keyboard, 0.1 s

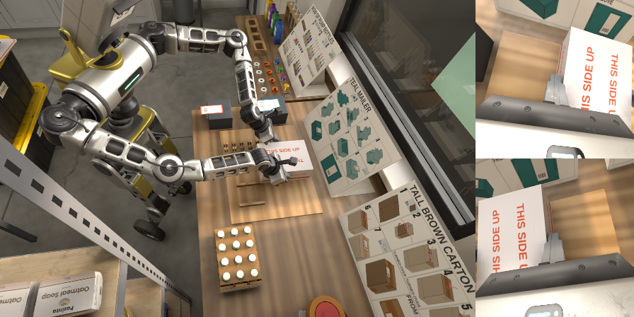R 221 865 492, 60 79 16, 19 6 -98, 0. L 199 864 659, 62 79 1, 10 -6 -99, 0. Base. Camera 948, 3 84 55, 100 -4 0

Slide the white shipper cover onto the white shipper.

R> d1 r8 L> r8 s1
